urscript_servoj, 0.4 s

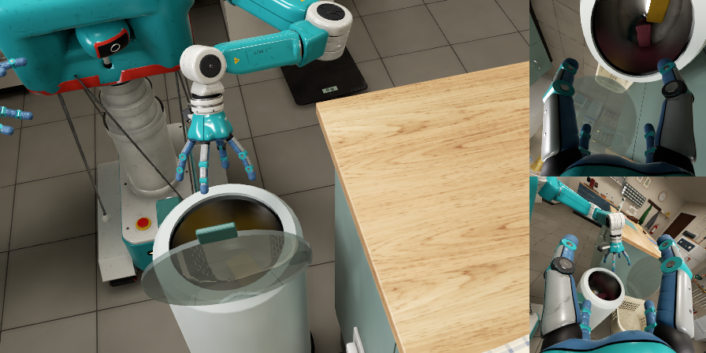R joints 40 46 0 131 104 -59 90, 398 -119 983, 17 98 -12, 95 -20 -25, 126, tips 0 -73 123, 72 0 123, 0 72 123, -72 0 123. L joints 68 59 -46 121 59 -88 50, 528 208 806, 52 -9 -85, -79 31 -52, 126, tips 0 73 123, 72 0 123, 0 -73 123, -72 0 123. Torso joints 243. Camera 1293 242 1702, -64 5 -77, 18 98 -9
servoj([0.7037, 0.8054, 0.0066, 2.2821, 1.8077, -1.0226, 1.5627]) # right
rq_move(0) # right
set_thumb([0.000, -0.073, 0.123]) # right
set_index([0.072, 0.000, 0.123]) # right
set_middle([0.000, 0.072, 0.123]) # right
set_ring([-0.072, 0.000, 0.123]) # right
servoj([1.1920, 1.0357, -0.8041, 2.1048, 1.0266, -1.5334, 0.8680]) # left
rq_move(0) # left
set_thumb([0.000, 0.073, 0.123]) # left
set_index([0.072, 0.000, 0.123]) # left
set_middle([0.000, -0.073, 0.123]) # left
set_ring([-0.072, 0.000, 0.123]) # left
set_torso([0.243])

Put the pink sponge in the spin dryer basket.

servoj([1.2023, 1.0497, -0.7862, 2.1342, 1.0182, -1.5406, 0.8827]) # left
set_thumb([0.000, 0.072, 0.123]) # left
set_index([0.073, 0.000, 0.123]) # left
set_ring([-0.073, 0.000, 0.123]) # left
